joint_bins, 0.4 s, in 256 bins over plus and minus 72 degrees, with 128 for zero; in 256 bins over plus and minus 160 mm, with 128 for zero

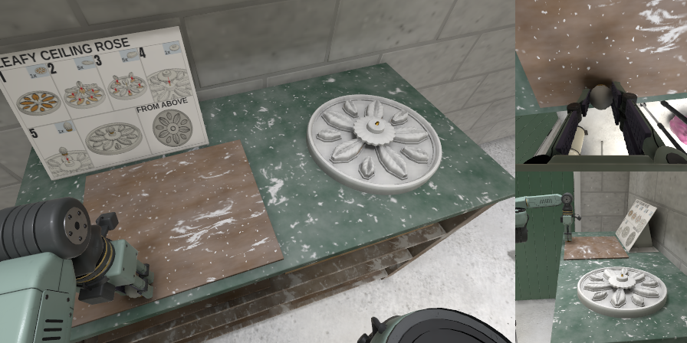R joints -113 100 78 116 76 96 2, 476 343 46, 0 0 -100, -12 -99 0, 34. Torso joints 618. Base. Camera 296 145 553, 57 -15 -80, -29 -96 -2

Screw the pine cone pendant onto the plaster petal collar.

131 139 115 122 113 136 117 0 128 128 128 128
